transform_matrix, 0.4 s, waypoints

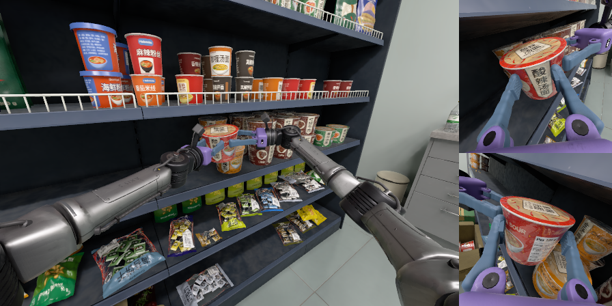R 668 -414 185, 60 80 -2, 79 -59 12, 100. L 654 -315 176, 61 -80 2, -80 -61 0, 54. Camera 119 -50 357, 80 -50 -34, -53 -84 0
right matrix: -0.084 0.795 0.601 0.668 0.093 -0.594 0.799 -0.414 0.992 0.123 -0.024 0.185; gripper: 0.100
left matrix: -0.011 -0.796 0.606 0.654 0.017 -0.606 -0.795 -0.315 1.000 0.001 0.020 0.176; gripper: 0.054

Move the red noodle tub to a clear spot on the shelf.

right matrix: -0.081 0.800 0.594 0.667 0.091 -0.587 0.804 -0.410 0.993 0.119 -0.025 0.187
left matrix: -0.003 -0.801 0.599 0.652 0.012 -0.599 -0.801 -0.317 1.000 0.005 0.012 0.180
